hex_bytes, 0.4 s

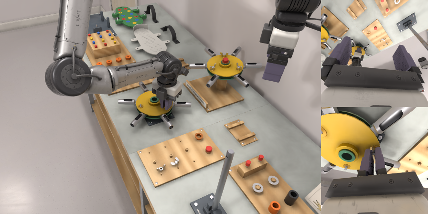R 25 685 754, 0 100 -1, 86 -1 -51, 8. L 281 381 566, 0 100 0, -37 0 -93, 94. Base. Camera 756, 0 68 73, 100 0 0

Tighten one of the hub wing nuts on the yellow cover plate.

8008008007FF7F9BC7E74800800800800800800004800800800
